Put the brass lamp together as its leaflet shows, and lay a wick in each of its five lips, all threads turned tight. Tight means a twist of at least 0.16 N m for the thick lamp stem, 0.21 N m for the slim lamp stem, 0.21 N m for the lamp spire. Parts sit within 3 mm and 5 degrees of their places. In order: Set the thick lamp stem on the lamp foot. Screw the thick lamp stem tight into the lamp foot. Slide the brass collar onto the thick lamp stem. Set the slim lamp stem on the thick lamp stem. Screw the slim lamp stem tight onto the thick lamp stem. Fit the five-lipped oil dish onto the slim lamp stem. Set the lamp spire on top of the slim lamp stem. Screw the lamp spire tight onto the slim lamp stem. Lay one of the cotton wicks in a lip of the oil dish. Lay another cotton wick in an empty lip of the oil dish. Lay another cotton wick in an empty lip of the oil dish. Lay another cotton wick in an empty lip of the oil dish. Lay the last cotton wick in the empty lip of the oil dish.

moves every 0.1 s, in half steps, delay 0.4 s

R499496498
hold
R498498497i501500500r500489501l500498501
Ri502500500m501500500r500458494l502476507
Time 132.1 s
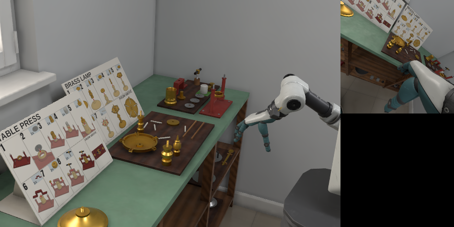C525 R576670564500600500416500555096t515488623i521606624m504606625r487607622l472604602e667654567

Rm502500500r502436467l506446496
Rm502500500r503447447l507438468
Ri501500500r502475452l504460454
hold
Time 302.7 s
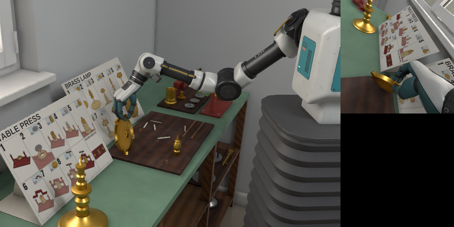C525 R462671607503600502416504446007t514536624i524558625m506558625r490543556l478542551e556632605

R504522500497500504500m500503500
R504520503497500506500i500502500
R507520505495500507500i501500500
R507520505496500509500
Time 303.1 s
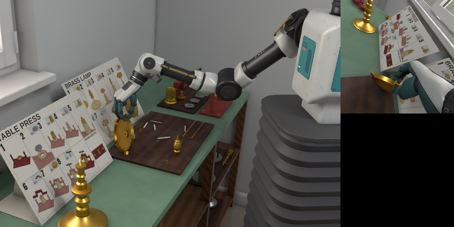C525 R462672607503600502416504446010t513534624i524559625m506559625r490543556l478542551e557632606

R506518503496500509500t500502499i500499500
R505512502495500507500
R505510502496500505500
R504506500t501502500
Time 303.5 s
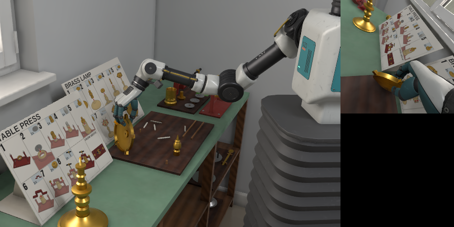C525 R462677608500600500416500446015t514531624i524562625m506562625r490543556l478542551e559634607

R503502498t501503500
hold
Rt500504499
hold
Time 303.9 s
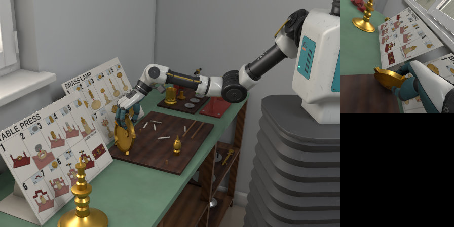C525 R463680609495600497416494446015t514532624i524561625m506562625r490543556l478542551e563635609

Rt500504499
Rt501501500i500497501m500496500r500497510l501497509
Rt500499500
Ri500496500m500495500
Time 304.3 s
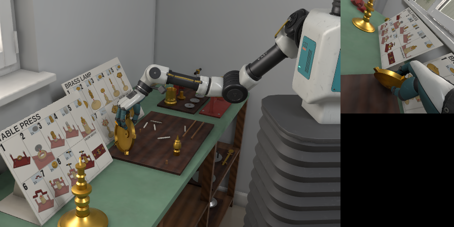C525 R464681609494600496416493446015t515531624i524561625m506562625r490543556l478542551e563636609

Ri500494500m500495500
Rt500501500i500494500m500495500
Rt500501500i500494500m500495500
Rt500503499i499498499m500499499
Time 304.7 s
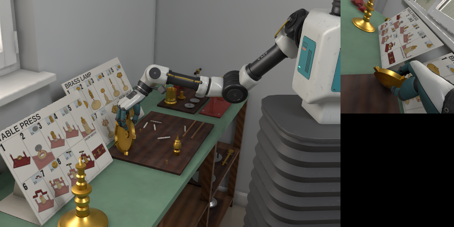C525 R464681609494600496416493446014t515531624i524559626m506559625r490540563l479539557e563636609

Rt501513497i498495498m500496498r500500499l500500498
Rt502524492i497491495m499492495r500500497
Rt503533487i497487494m499488493l501500497
Ri497488494r500500497l501501497
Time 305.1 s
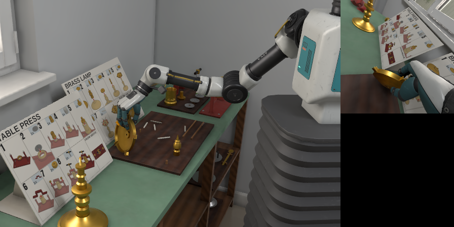C525 R464681609494600496416493447010t515528625i524553626m506553625r490540565l479539560e563636609

Rt503531487i497486494m498488493r500500497
Rt502528488i496487494m497489494l501500498
Rt502525490i499488495m497490495r500500497l500500498
Rt503522492i502490496m497492496l500500498
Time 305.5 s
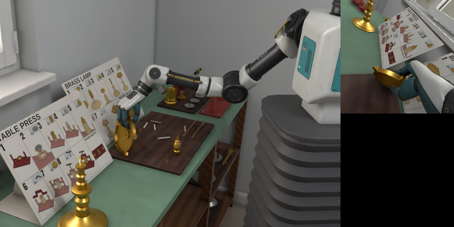C525 R464681609495600496416494446003t516532624i523550624m507551624r490540563l479539558e563636609

R502492499i501491496r500501497l500500498
R502478499l500501498
R502458499t502524491m498491495l500501498
R503438501498504505500t503526489i497488494m499489494r499501499
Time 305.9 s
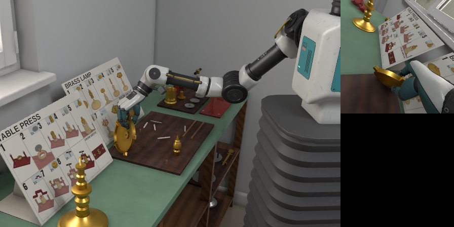C525 R464681609495600496416493446002t515532624i520549624m508550623r490540560l479540555e563636609

R504426503494508510500t504529488i497486494m499487493l500501499
R507428508491512517500t504530487i496486493m498487492r499501499
R504434511489516522500i494488494m496486492r500501499l500501499
R504444511489520525500m499485491r500502499
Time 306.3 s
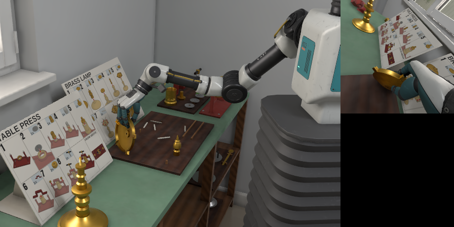C525 R463678609495600496416494446003t515533624i523550625m506551624r491541557l479540552e563635610

R503446510487520526500t507531487m497485491
R503446510488520527500
R505446509490518526500t507531486i497486493m499486491
R505446509491518528500
